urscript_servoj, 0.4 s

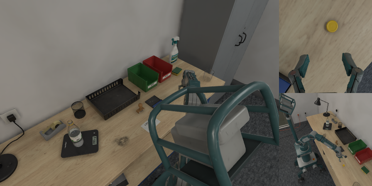R joints 53 37 74 0 48 0, 427 -533 92, 22 -28 -93, -79 -61 0, 56. Base. Camera -91 416 996, 54 -50 -68, -68 -73 0
servoj([0.9202, 0.6514, 1.2884, 0.0050, 0.8348, -0.0055])
rq_move(51)
set_base([0.000, 0.000, 0.0000])

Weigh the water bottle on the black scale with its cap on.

servoj([0.9509, 0.7527, 1.1810, 0.0017, 0.8627, -0.0069])
